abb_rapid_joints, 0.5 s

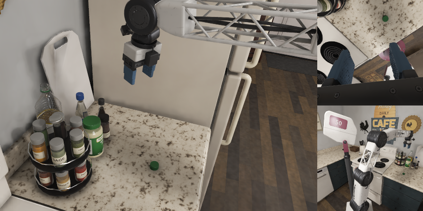R joints -33 11 10 76 -2 77 18, 754 475 433, 11 3 -99, 26 -96 0, 62. Camera 144 801 816, 68 -45 -58, -50 -86 9
MoveAbsJ [-33.4,11.0,9.6,76.1,-2.2,77.3,18.4], vmax, fine, tool0;
g_MoveTo 62.0;

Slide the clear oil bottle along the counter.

MoveAbsJ [-33.9,22.6,7.9,64.1,-2.2,76.2,12.5], vmax, fine, tool0;
